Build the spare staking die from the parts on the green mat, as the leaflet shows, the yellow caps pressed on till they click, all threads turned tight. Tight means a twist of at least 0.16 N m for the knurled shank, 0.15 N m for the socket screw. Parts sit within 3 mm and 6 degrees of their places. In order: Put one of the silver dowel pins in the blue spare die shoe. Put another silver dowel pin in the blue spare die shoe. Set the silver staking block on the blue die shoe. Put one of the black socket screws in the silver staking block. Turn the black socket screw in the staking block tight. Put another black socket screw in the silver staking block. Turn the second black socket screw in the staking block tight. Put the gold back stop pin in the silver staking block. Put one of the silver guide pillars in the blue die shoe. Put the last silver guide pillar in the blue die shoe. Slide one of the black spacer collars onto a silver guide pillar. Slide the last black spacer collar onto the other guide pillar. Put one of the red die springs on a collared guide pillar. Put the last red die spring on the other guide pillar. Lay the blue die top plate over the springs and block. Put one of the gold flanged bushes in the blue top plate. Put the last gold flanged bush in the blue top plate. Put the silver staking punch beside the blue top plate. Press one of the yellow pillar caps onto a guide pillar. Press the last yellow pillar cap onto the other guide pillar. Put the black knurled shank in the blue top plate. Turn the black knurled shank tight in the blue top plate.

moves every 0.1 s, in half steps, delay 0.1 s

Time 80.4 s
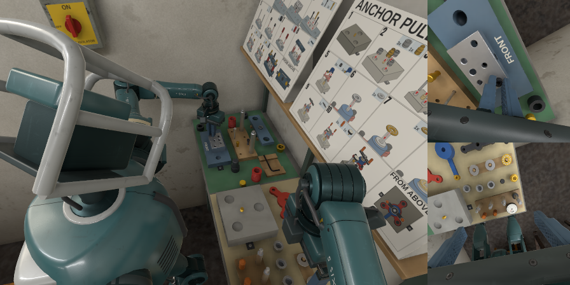C544 R536624296501600500515500401110e525582223 L490683449500600500416500555011e418616438

L501500502500516500500
hold
hold
L501500502500502500510
L501500502500500500508
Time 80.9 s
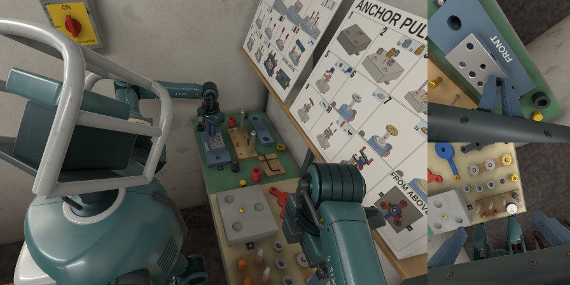C544 R536624296501600500515500401110e525582223 L490683449500600499422500562011e418616438

L501500502502500499500
hold
L499500498500492500500
L500500500500458500500
L500500500500424500500
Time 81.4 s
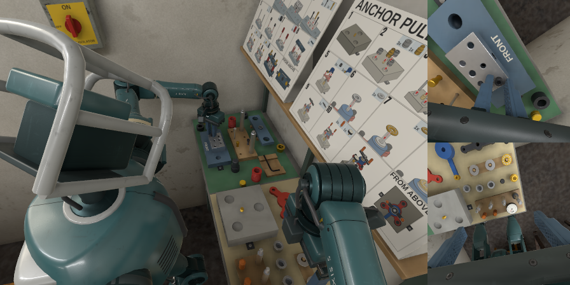C544 R536624296501600500515500401110e525582223 L490683449500600500418500558019e418616438

L500500500500408500500e502508499
L500500500500410500500
L500500500500426500500
L500496500500448500500
L500478500500472500500
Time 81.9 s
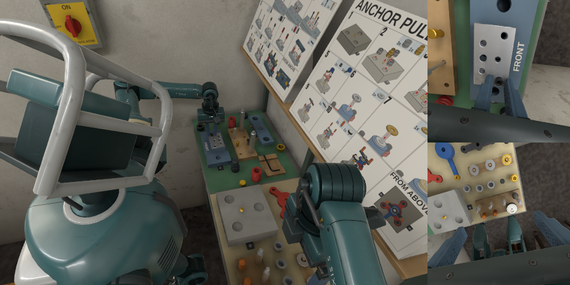C544 R536624296501600500515500401110e525583223 L490683450500600500401500488019e418617438

L505462497498486501506
L528458492492478498500
L554464487484460495500
L573478484479448491500
L581492482478442489500
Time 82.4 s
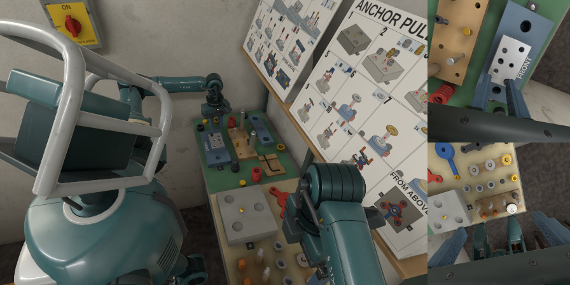C544 R536624296501600500515500401110e525583223 L498674448504600492408500460025e421616439

L582498483479440486500
L583496485480440484500
L586496486482438480500
L584500487485440481500
L578514488489444479500
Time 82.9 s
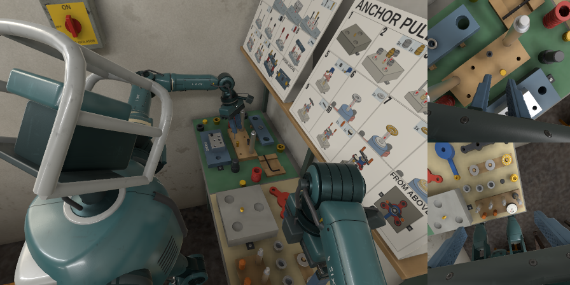C544 R536624296501600500515500401110e525583223 L518673444523596482439500421025e433613441

L566528492492452481500
L538538495496470488500
L513538500
L501524502
L498508501
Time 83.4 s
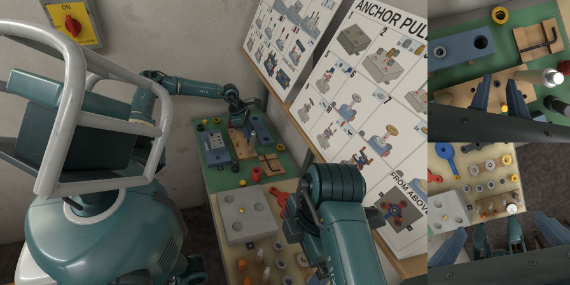C544 R536624296501600500515500401110e525583223 L532680443540591487469500405025e438613441

hold
hold
L500510500
L500520500
L500526500
L500522500
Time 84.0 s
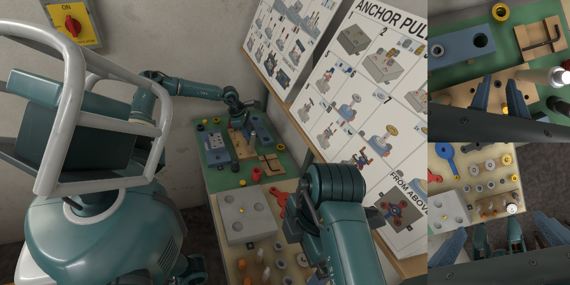C544 R536624296501600500515500401110e525583223 L532683443540591487469500405025e438613441

L500514500
hold
hold
L499500498500500500475
hold
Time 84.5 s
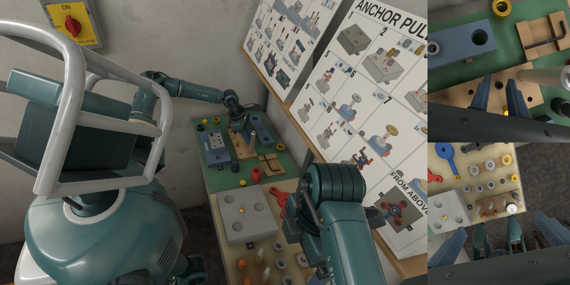C544 R536624296501600500515500401110e525583223 L532686443540591487468500405025e439614441

hold
hold
L500496500
L500484500
L500468500
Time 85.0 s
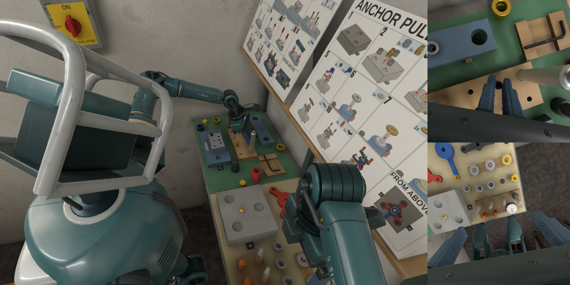C544 R536624296501600500515500401110e525583223 L532686442540591487468500405012e439614441

L500452500
L493444499
L463450495
Re501500502 L430462488e422514490
L407474484
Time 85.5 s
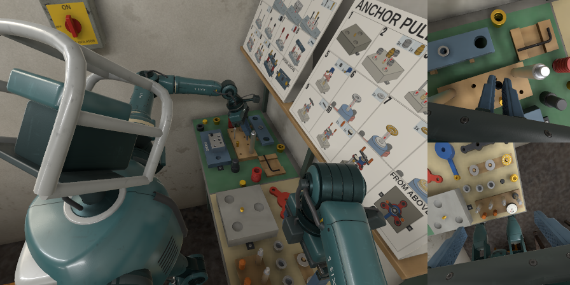C544 R537624296500600500515500401110e525583223 L529674442540591487468500405012e433613441

L401482480
L398488482
L398488482
L400492483498502501500e408526451
L410498485
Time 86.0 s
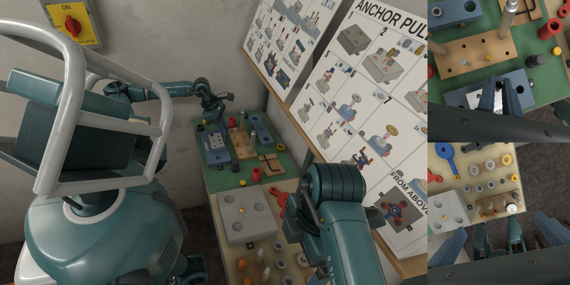C544 R536624296500600500515500401110e525583223 L503669437541591487469500405012e407620433

L440510489
L470520495
L490516498
hold
hold
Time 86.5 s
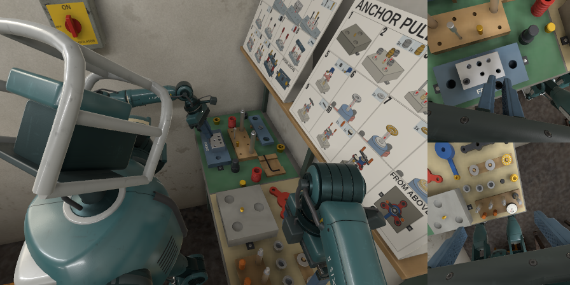C544 R536624296500600500515500401110e525583223 L489671434540591486468500405012e394623425

hold
L516500496
L529502491
L529502491
L520502494502500499500
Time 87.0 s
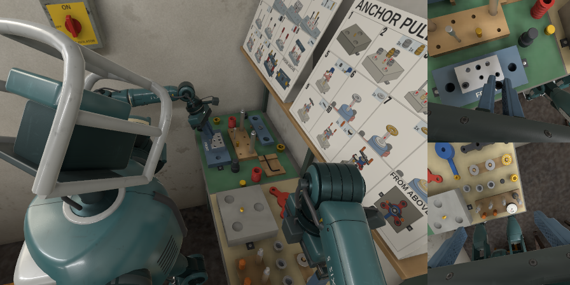C544 R536624296501600500515500401110e525583223 L492671433540591486468500405012e397622427

L512502496
L505504497
L502510499
L500518500e504508500
L500528500
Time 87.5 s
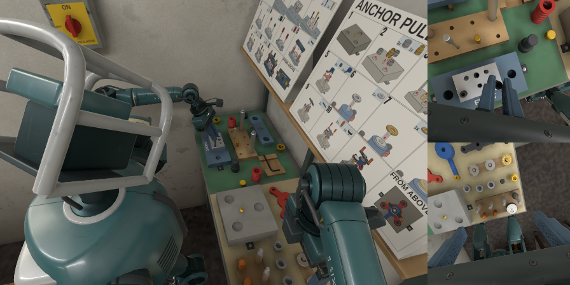C544 R536624296501600500515500401110e525583223 L495673432540591487468500405012e399621428

L500532500
L500532500
L500526500
L500522500
L500516500
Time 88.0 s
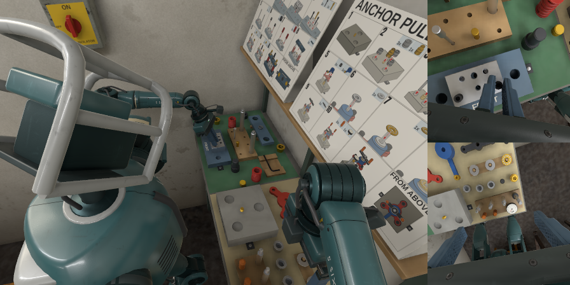C544 R536624296501600500515500401110e525583223 L495680432540591487468500405012e400621429

L500510500
L501506502501498502500
hold
hold
L501500502500500500500
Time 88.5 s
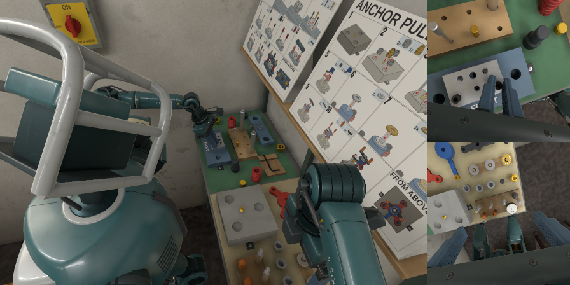C544 R536624296501600500515500401110e525583223 L495682432540591487468500405012e400621429

hold
hold
hold
L500500500
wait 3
L500500500500500500510
L500500500500500500507
hold
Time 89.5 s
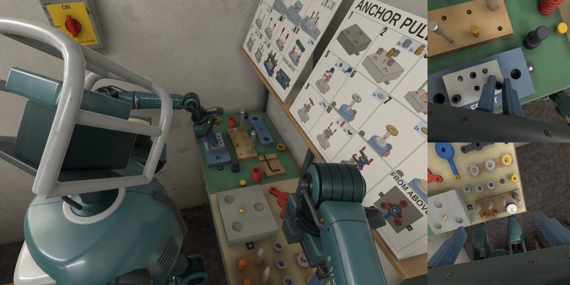C544 R536624296501600500515500401110e525583223 L495682432540591487468500405016e400621429

L499502503502480508500
L499504503503448523500
L499502503502424533500e546484527
L496500502499412537500
L496498502493406538500
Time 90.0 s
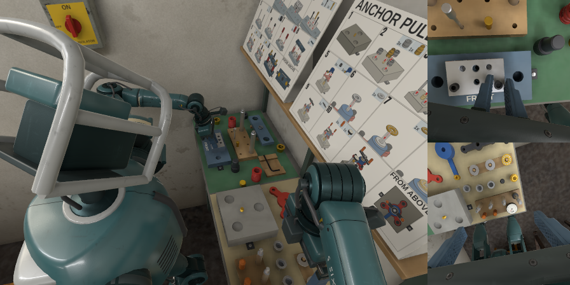C544 R536624296501600500515500401110e525582223 L495682432532595497492499400019e405618432

L496496500486404537500
L497494499484404529500
L497496499490404515500e529500507
L497500499496406505500
L500500500498404501500
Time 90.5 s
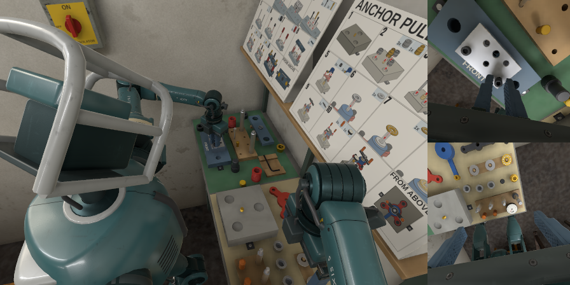C544 R537624296501600500515500401110e525582223 L494681433501600500577500436019e420615438

L500500500501404502500
L500500500501406502500
L500500500500406500500e496508497
L500500500502404499500
L500500500500412500500
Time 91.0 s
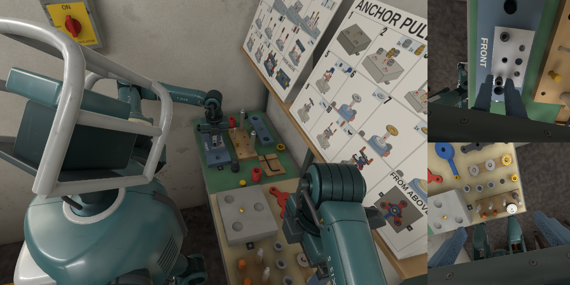C544 R536624296501600500515500401110e525583223 L494681433500600500599500517019e420616438

L500500500500430500500
L500500500500452500481
L500500500500476500500
hold
hold
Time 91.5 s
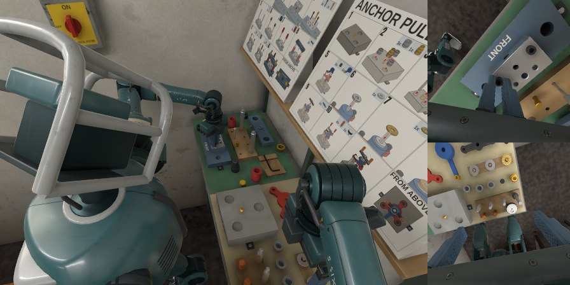C544 R536624296501600500515500401110e525583223 L494681433500600500575500566011e420616438

L500500500500518500500
L500500500500562500500
L500500500500598500500
L500500500500612500500e499506498
L500500500500614500500
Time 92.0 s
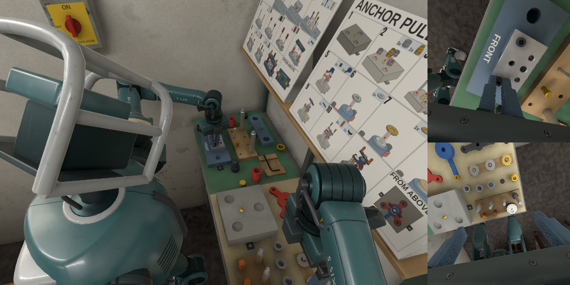C544 R536624296501600500515500401110e525583223 L494681433500600500591500542011e420615438

L500500500500614500500
L500500500500614500500
L500500500500614500500
L500500500500614500500
L500500500500614500500e499504498
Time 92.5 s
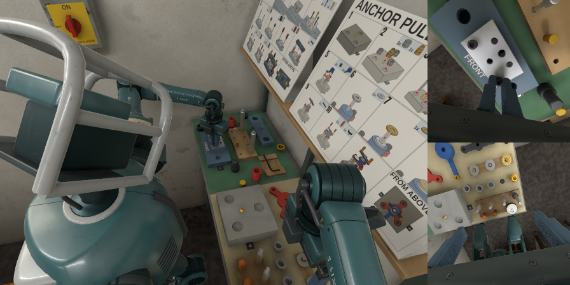C544 R536624296501600500515500401110e525583223 L494681433500600500576500435011e420615438

L500500500498614501500
L500500500498614501500
L500500500499614498500
L500500500499614498500
L500500500500614500500e499504498
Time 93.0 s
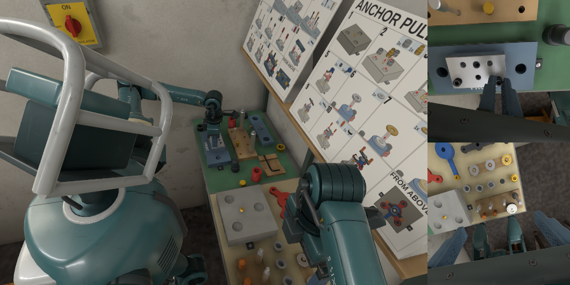C544 R536624296501600500515500401110e525583223 L494681433500600500492500400011e420615438

L500500500500614500500
L500500500500614500500
L500500500500614500500
L501500502498616501500
L501500502498614501500e499506498
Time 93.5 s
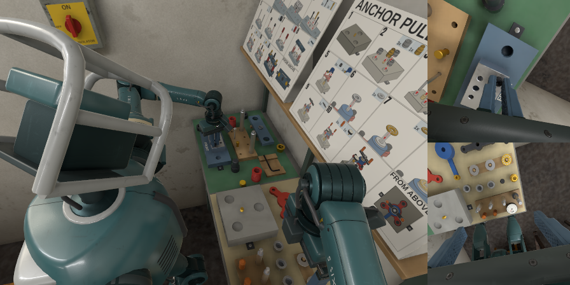C544 R536624296501600500515500401110e525583223 L494681433500600500406500467011e420615438

L501500502500614500500
L501500502499614498500
L501500502499614498500
L501500502500614500500
L501500502502606499500
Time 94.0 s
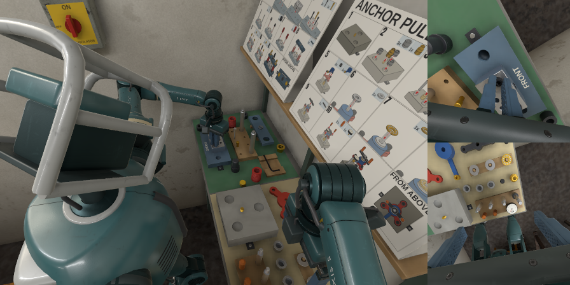C544 R536624296501600500515500401110e525583223 L494682433500600499424501565011e420615438

L501500502499584498500
L501500502500558500500
L501500502500528500500
hold
hold
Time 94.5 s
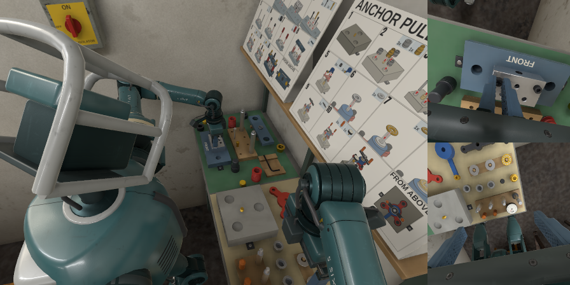C544 R536624296501600500515500401110e525583223 L494682433500600499480500598011e420614439

L501500502502498499510
L501500502502498499508
hold
hold
L499500498500496500500
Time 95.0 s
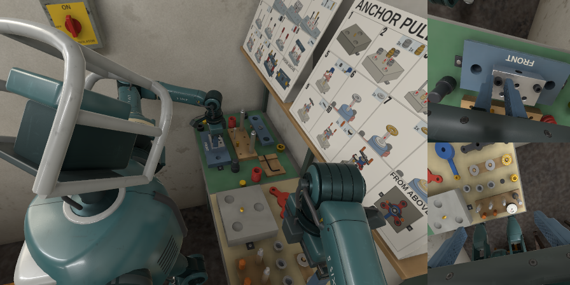C544 R536624296501600500515500401110e525583223 L494682433500600500480500598019e420614439

L499500498500462500500e498510496
L500500500500418500500
L500500500500394500500
L500502500500388500500
L500500500500386500500
